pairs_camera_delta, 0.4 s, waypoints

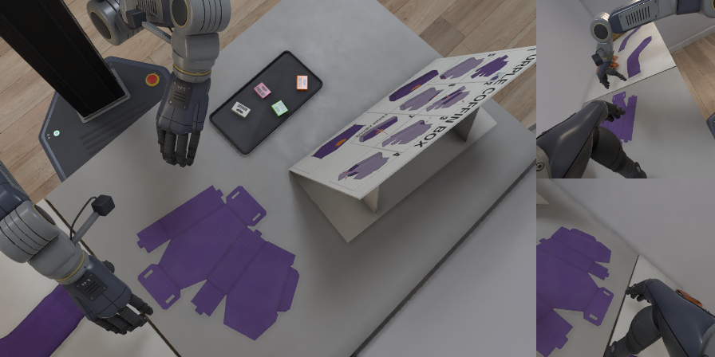R -257 202 825, 0 27 96, 67 71 -20, 96, tips 15 -9 124, 21 103 125, 4 103 125, -12 103 122, -28 102 103. L -154 -92 822, 0 26 97, 38 -89 24, 96, tips 15 12 123, 21 -106 124, 4 -106 125, -13 -107 122, -28 -104 102. Base. Camera 916, 0 -26 -97

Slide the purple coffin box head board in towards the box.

R: position x=+42 y=+6 z=+44 rotation rx=+0.0 ry=+0.1 rz=-1.4 thumb thumb_x=+0 thumb_y=+0 thumb_z=+0 index index_x=+0 index_y=+0 index_z=+0 ring ring_x=+0 ring_y=+1 ring_z=+0 | L: position x=+0 y=+0 z=+0 rotation rx=+0.0 ry=+0.0 rz=-0.1 | base forward=+0 left=+0 turn_left=+0.0
